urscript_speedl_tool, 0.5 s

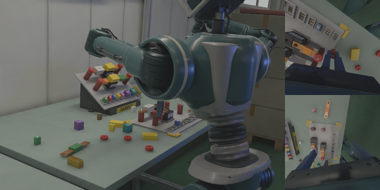R 253 219 1532, 0 100 1, 96 0 -27, 110. L 97 405 1354, 0 100 0, -27 0 -96, 13. Base. Camera 480, 2 24 97, 100 -7 0

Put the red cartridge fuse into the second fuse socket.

speedl(in_tool([0.000, 0.000, 0.000, 0.00, 0.00, 0.00]), a=5) # right
rq_move(0) # right
speedl(in_tool([0.096, -0.055, 0.048, 0.00, 0.00, 0.51]), a=5) # left
rq_move(255) # left
set_base([0.000, 0.000, 0.000])
